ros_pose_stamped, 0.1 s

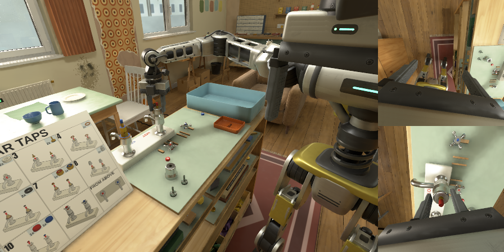R 287 -618 166, 0 0 -100, -59 81 0, 45. L 404 -1 390, 0 0 -100, 0 -100 0, 110. Base. Camera 649 60 513, -53 -68 -50, -78 63 -4
right_pose: {position: {x: 0.2872, y: -0.6182, z: 0.1665}, orientation: {x: 0.310, y: -0.951, z: 0.000, w: 0.001}}
right_gripper: {position: 0.0450}
left_pose: {position: {x: 0.4039, y: -0.0009, z: 0.3899}, orientation: {x: 1.000, y: 0.001, z: 0.001, w: 0.000}}
left_gripper: {position: 0.1100}
base: {forward: 0.0000, left: 0.0000, turn_left: 0.000}

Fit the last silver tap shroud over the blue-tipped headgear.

right_pose: {position: {x: 0.2872, y: -0.6181, z: 0.1726}, orientation: {x: 0.310, y: -0.951, z: 0.000, w: 0.000}}
base: {forward: 0.0001, left: 0.0000, turn_left: 0.000}
